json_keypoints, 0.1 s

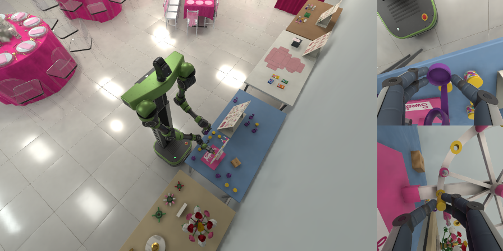R 570 52 112, 100 -6 4, -4 0 100, 7, tips 0 -13 145, 12 10 146, -12 10 146. L 373 228 69, 14 -11 -98, 41 91 -5, 40, tips 0 28 145, 12 -30 146, -12 -29 146. Base. Camera 636 -519 1746, -26 37 -89, 80 60 2
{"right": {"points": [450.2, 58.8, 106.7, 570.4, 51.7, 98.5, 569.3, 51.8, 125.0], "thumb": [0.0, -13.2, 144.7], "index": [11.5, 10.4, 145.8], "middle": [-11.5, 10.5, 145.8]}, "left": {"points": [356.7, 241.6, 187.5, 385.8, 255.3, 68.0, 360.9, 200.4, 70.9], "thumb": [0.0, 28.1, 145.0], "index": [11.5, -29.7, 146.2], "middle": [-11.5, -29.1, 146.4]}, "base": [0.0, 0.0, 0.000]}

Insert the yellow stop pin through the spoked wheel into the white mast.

{"right": {"points": [458.2, 57.9, 107.5, 578.3, 50.9, 102.5, 577.5, 51.0, 122.5], "thumb": [0.0, 0.7, 138.8], "index": [11.5, 0.3, 141.7], "middle": [-11.5, -1.8, 140.6]}, "left": {"points": [356.5, 241.5, 187.7, 382.5, 248.4, 68.5, 363.8, 207.2, 70.7], "thumb": [0.0, 19.1, 143.0], "index": [11.5, -21.7, 144.3], "middle": [-11.5, -22.1, 145.2]}}
